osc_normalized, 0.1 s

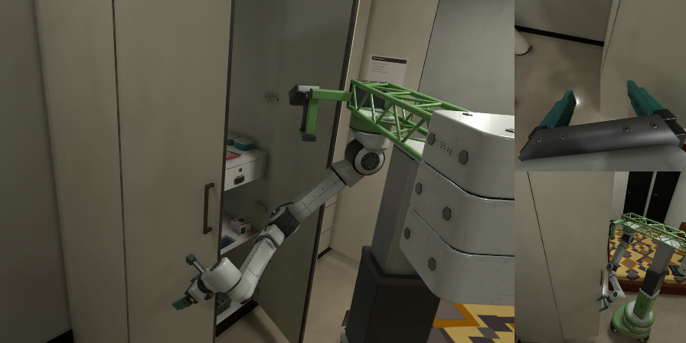R 110 582 949, 47 53 -71, 87 -44 24, 94. Camera -901 458 1772, 93 -7 -35, -4 -100 8

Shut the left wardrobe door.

[0.003, 0.006, -0.005, 0.004, -0.004, 0.001, -1.00]
